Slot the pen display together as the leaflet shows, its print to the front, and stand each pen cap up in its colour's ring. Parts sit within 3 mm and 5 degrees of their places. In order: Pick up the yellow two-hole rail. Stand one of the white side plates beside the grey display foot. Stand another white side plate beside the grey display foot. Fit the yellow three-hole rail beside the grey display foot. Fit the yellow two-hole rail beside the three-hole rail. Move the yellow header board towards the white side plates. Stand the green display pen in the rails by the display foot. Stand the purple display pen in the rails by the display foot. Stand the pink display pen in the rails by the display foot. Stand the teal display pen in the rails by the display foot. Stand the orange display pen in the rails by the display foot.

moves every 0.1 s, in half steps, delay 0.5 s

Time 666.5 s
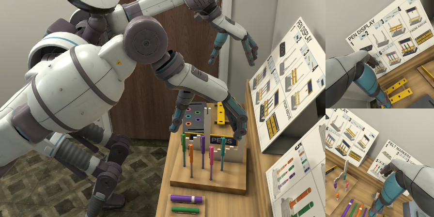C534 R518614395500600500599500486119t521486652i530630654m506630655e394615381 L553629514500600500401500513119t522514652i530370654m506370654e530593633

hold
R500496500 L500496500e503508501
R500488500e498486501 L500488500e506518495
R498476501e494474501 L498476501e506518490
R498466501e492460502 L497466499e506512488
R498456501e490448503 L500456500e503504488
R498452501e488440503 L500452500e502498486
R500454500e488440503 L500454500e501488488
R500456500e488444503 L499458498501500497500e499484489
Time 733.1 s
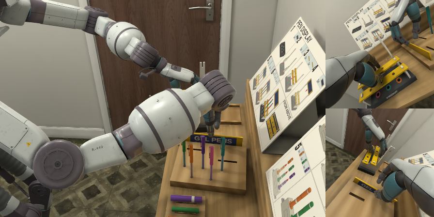C534 R531670468501600500522500598022t521536653i530580655m506579655e431635392 L516672520525597500404525512034t523438648i530383654m506385655e410620618

Lt502508503
Lt501507502
Lt501506502
Lt501506501
R500502500 Lt501505501
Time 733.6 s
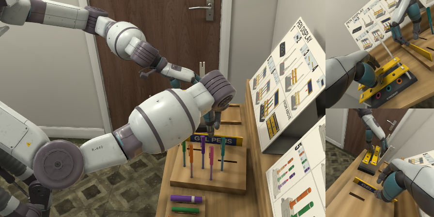C534 R531670468501600500522500598022t521536653i530580655m506579655e431635392 L516672520525597500404525512036t523440649i530383655m506382655e410620618

R502516499 L494502501t501504502
R503532501 L491498500t501503502
R501536502 L493488499
R502530499 L496474500t501502502
R502518499 L490460503t499498500
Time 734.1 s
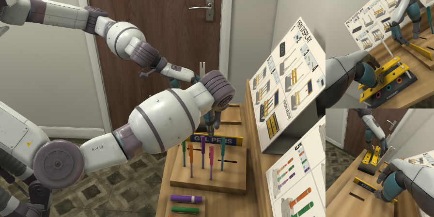C534 R531670468501600500522500598022t521536653i530580655m506579655e431635392 L516672520525597500404525512035t525439648i530383655m506383655e410620619

L477454509t498496499
L460452528t497496498e475466536
R497500499 L446454548m500499500e457458554
L442460568e441456566
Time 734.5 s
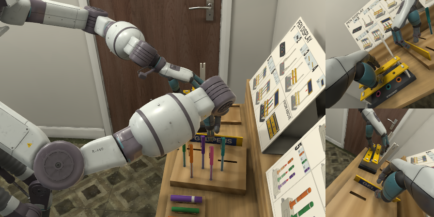C534 R532676468501600500522500598022t521536653i530580655m506579655e430637394 L514670520525597500404525512038t526441649i530383655m506383655e410619619

R498504501498500501500 L449472582499502503500t499499499e429454570
L466474592500506504500t500499499e426446567
L485476598501508506500t500499499e428440559
L505480602501510506500t500499499
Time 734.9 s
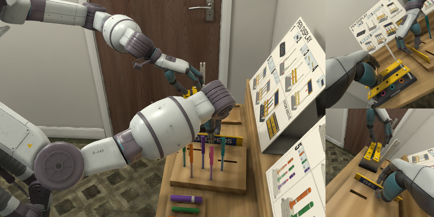C534 R532678468501600500522500598022t521536653i530580655m506579655e430637394 L506659525525597500404525512034t523437648i530383655m506383655e405612627

L521480603499512507500
L529482602499514507500
L531480601499514507500
L531480601499512507500
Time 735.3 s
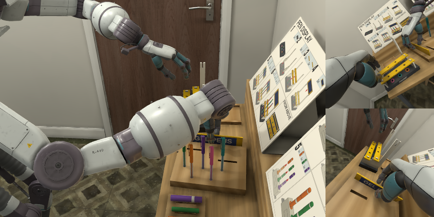C534 R532678468501600499522500598022t521536653i530580655m506579655e430637394 L498653542524597500404524515033t523436647i530383655m506382655e389601641

L530482599499512507500
L530484594501512506500
L527484589501510506500e492478506
L522488569500508504500
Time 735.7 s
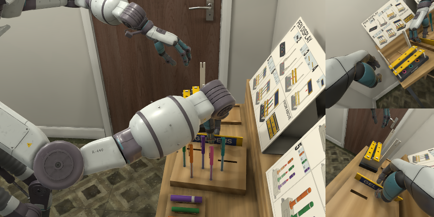C534 R532678468500600499522500598022t521536653i530580655m506579655e430637394 L502649564519598498405519524032t523435646i530383655m506382655e379592648

L515490546499506503500
R500500500 L507496523
hold
hold
